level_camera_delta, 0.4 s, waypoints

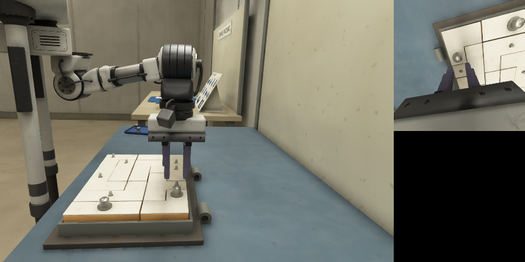R -36 220 500, 0 100 0, -100 0 -8, 28. Base. Camera 316, 1 25 97, 100 -3 0

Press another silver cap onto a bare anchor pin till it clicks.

R469493659500500500500 B500500500
